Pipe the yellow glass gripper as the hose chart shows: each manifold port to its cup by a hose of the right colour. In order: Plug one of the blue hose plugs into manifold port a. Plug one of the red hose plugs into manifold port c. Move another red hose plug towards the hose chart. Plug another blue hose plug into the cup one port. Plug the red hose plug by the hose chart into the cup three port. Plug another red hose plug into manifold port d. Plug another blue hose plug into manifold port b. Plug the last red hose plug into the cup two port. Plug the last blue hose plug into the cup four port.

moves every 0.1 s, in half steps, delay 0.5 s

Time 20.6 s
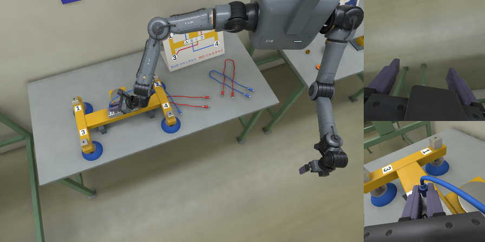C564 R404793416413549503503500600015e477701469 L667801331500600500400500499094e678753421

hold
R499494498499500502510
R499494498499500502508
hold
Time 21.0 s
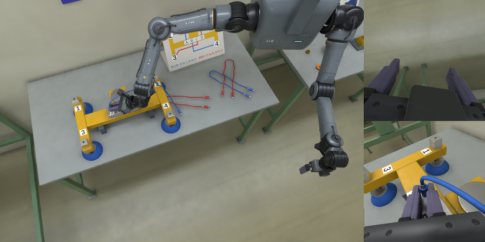C564 R404793416413549503503500600015e477701469 L668801331500600500400500499094e678753421

hold
hold
R501504502
hold
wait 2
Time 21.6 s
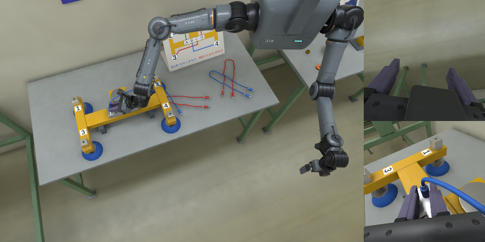C564 R404792416412548503503501600025e477701469 L668801331500600500400500499094e678753421

hold
hold
hold
R515492500500500500511
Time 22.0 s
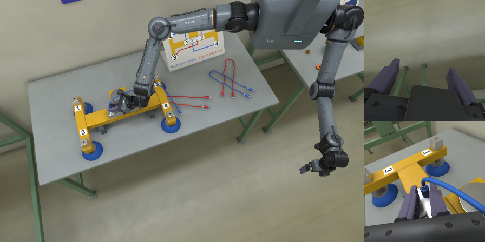C564 R404792416412548503503501600023e477701469 L668801331500600500400500499094e678753421

R534482499501500498500
R554478500502500494500
R569478507501502488500
R585486515500504477500
R598494521501504467500
R605500527501504465500
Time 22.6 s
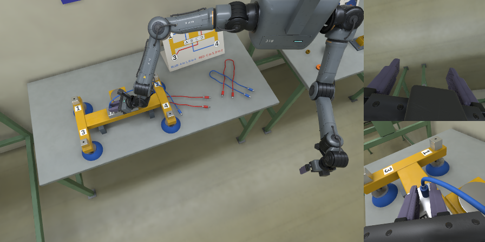C564 R405791416412548502503501600023e477700469 L668801331500600500400500499094e678753421

R604504529501504465500
R605510527502504463500
R605512525502504463500
R606514523500504463500
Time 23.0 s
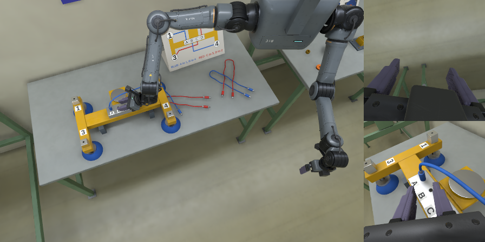C564 R418787416416554503504500600034e476690467 L668801331500600500400500499094e678753421

R606518523498504462500
R604520522498504462500
R604520520500504463500
R605522519498502462500
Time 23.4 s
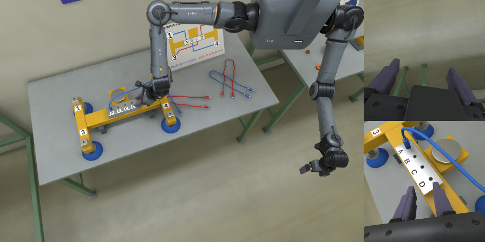C564 R443787423435576505506498600034e477677467 L668801331500600500400500499094e678753421

R604524520497502464500
R602526520497502464500
R603530518496502462500
R602530516496500462500
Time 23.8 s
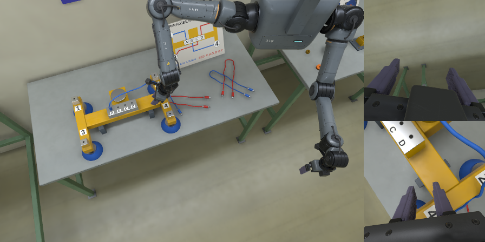C564 R466791428458591505508498600034e478670468 L668801331500600500400500499094e678753421

R601530518496500464500
R599534517496500464500
R598536515496500464500
R594538513495500465500
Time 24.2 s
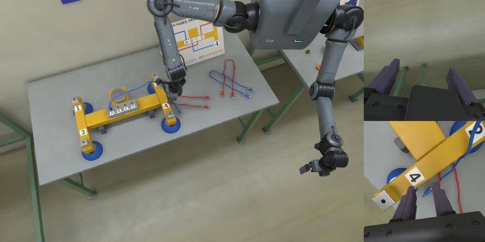C564 R489796432484599505509497600034e478668469 L668801331500600500400500499094e678753421

R592540513495500465500
R584542513495500465500
R574540510496498470500
R556536507496498476500
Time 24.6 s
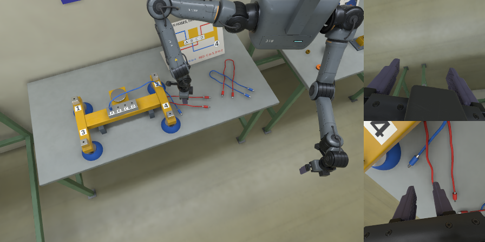C564 R509802436509600502508497600034e477672470 L668801331500600500400500499094e678753421

R536530506498500483500
R518518503498500491500
hold
hold
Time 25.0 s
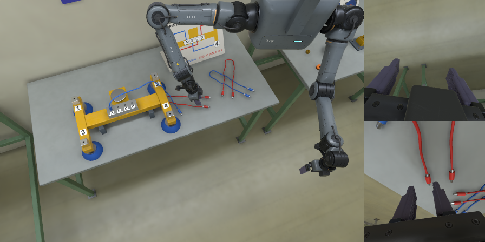C564 R532812439538592498508499600034e476685470 L668801331500600500400500499094e678753421

hold
R498526499500500506500
R498550499501500511500
R502550501502500509500
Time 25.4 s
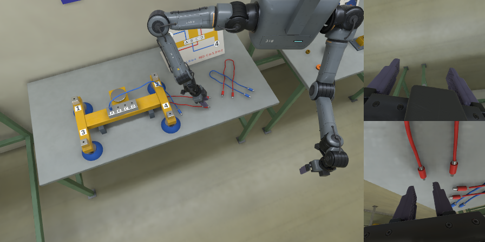C564 R541819440550586497507500600034e476695470 L668801331500600500400500499094e678753421

R500538500
R498524499
R498512501
hold
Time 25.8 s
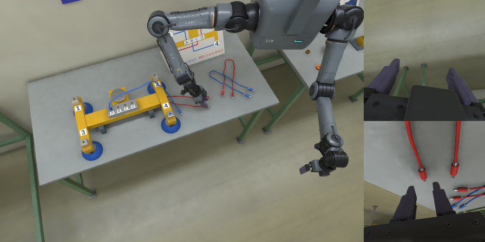C564 R540821440548587497506500600034e476697471 L667801331500600500400500499094e678753421

hold
hold
R501500498499500502466
hold
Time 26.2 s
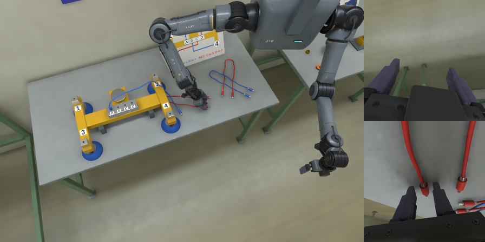C564 R541830440545589497506500600034e477705471 L668801331500600500400500499094e678753421

hold
hold
hold
hold
hold
